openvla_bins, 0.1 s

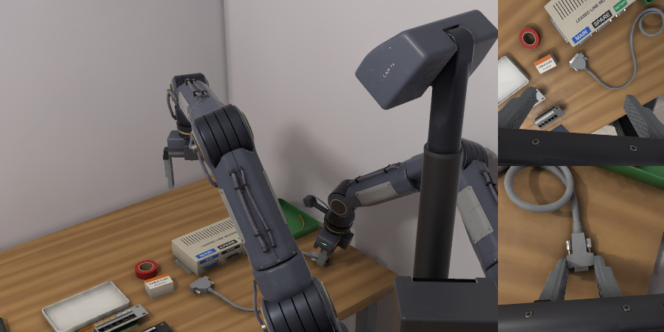R 196 231 1755, -14 70 70, 55 -53 64, 32. L -118 37 1571, 4 89 45, 100 0 -9, 110. Camera 1030, -4 -89 -45

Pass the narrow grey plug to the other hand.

127 119 124 126 127 127 0 133 125 128 131 139 129 162
